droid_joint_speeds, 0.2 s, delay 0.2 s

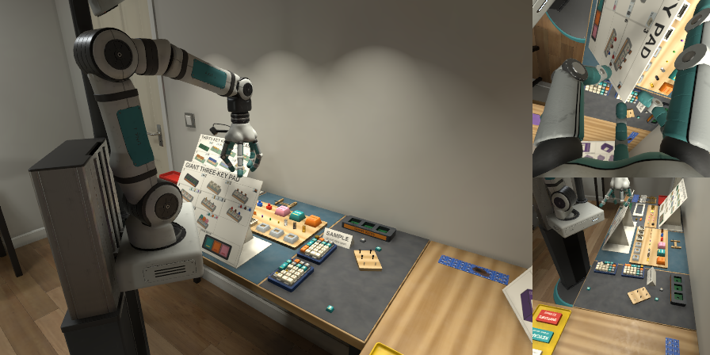R joints -35 -15 124 0 71 33, 339 196 314, 0 -1 -100, 100 4 0, 52, tips 0 -34 147, 109 -35 133, 20 28 147, -20 28 147, -111 -36 131. Torso joints 667. Base. Camera 135 -813 644, 26 90 -34, 96 -28 -2

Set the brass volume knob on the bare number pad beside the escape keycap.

[-0.43, 0.13, -0.12, 0.00, -0.02, -1.19, 0.66, 0.000, 0.000, 0.000, 0.000, 0.000, 0.000, 0.000, 0.000, 0.000, 0.000, 0.000, 0.000, 0.000, 0.000, 0.000, 0.000, 0.000, 0.000, 0.00]
